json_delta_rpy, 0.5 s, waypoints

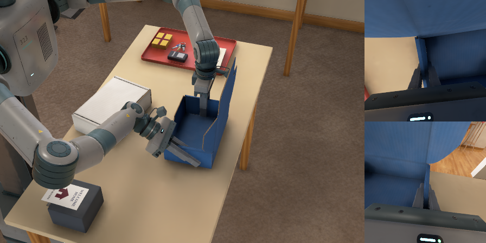R 724 -125 26, 83 1 -56, 1 -100 -1, 9. L 685 111 25, 0 0 -100, 2 -100 0, 17. Base. Camera 967 -1016 1106, -22 68 -70, 95 30 -1

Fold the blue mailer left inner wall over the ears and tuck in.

{"right": {"position": {"x": 0.2, "y": -0.5, "z": -2.2}, "rotation": {"roll": -0.4, "pitch": -0.9, "yaw": 0.0}, "grip": 0.00}, "left": {"position": {"x": 6.9, "y": 0.5, "z": 2.7}, "rotation": {"roll": 0.8, "pitch": -8.1, "yaw": 0.1}, "grip": 0.07}}
